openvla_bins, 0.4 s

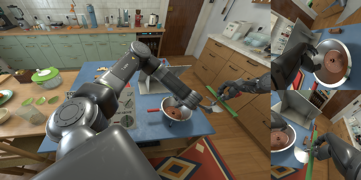R 469 38 534, 0 71 70, 9 -70 71, 14, tips 16 33 124, 23 62 125, 6 62 125, -10 43 56, -22 42 51. L 276 89 652, -16 56 81, -48 67 -56, 38, tips 15 -20 124, 23 -73 125, 7 -74 125, -10 -40 66, -21 -39 60. Base. Head 52 45. Camera 1466, 0 -71 -70

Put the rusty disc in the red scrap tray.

128 128 128 128 128 128 0 128 128 128 128 128 128 128 128 128 128 128 128 128 128 128 134 128 129 127 131 134 93 128 131 128 129 128 129 128 129 129 128 128 129 128 128 128 128 128 128 128 128
